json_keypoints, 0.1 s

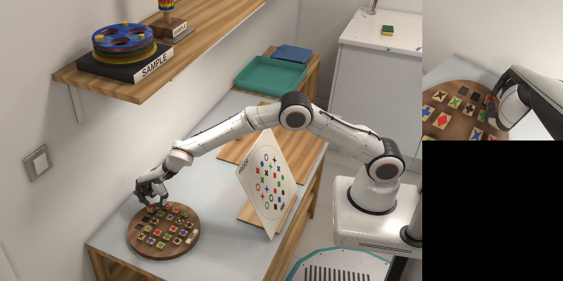R 860 117 803, -1 19 -98, 96 -29 -7, 8, tips 24 44 155, 25 85 157, 9 62 97, -14 58 86, -31 57 78. Base. Camera 368 1173 1971, 18 -78 -60, -98 -22 -2
{"arm": {"points": [860.9, 93.9, 921.2, 846.1, 121.0, 804.4, 873.0, 112.9, 802.5], "thumb": [23.9, 43.9, 154.8], "index": [25.2, 85.1, 156.7], "middle": [9.2, 61.6, 97.3], "ring": [-13.7, 58.0, 86.0], "little": [-30.5, 56.9, 78.2]}, "base": [0.0, 0.0, 0.000]}

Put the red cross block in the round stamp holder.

{"arm": {"points": [859.9, 94.1, 915.0, 849.7, 120.5, 797.9, 868.7, 114.6, 796.6], "thumb": [24.1, 46.1, 153.7], "index": [25.4, 82.9, 155.5], "middle": [9.1, 61.7, 97.9], "ring": [-13.8, 58.2, 85.7], "little": [-29.8, 56.9, 78.4]}, "base": [0.0, 0.1, 0.000]}
